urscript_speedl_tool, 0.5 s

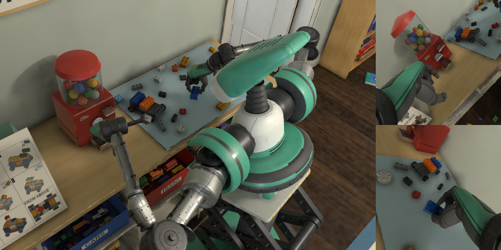R 98 1064 1219, 1 100 0, -98 1 19, 14, tips 15 26 124, 15 67 125, 7 44 64, -10 41 58, -21 41 52. L -182 961 815, 1 100 1, 44 0 -90, 29, tips 15 -17 124, 15 -77 126, 6 -44 74, -10 -40 66, -22 -39 59. Base. Camera 1140, 5 72 69, 100 -6 0

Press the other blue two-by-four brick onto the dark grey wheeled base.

speedl(in_tool([0.165, 0.186, -0.015, -0.01, 0.01, 0.50]), a=5) # right
rq_move(255) # right
set_thumb([0.000, 0.000, 0.000]) # right
set_index([0.000, 0.000, 0.000]) # right
set_middle([0.000, 0.002, -0.001]) # right
set_ring([-0.001, 0.002, -0.002]) # right
set_little([-0.001, 0.002, -0.002]) # right
speedl(in_tool([0.000, 0.000, 0.000, 0.00, 0.00, 0.00]), a=5) # left
rq_move(179) # left
set_thumb([0.000, 0.000, 0.000]) # left
set_index([0.000, 0.000, 0.000]) # left
set_middle([0.000, 0.000, 0.000]) # left
set_ring([0.000, 0.000, 0.000]) # left
set_little([0.000, 0.000, 0.000]) # left
set_base([0.000, 0.000, 0.000])
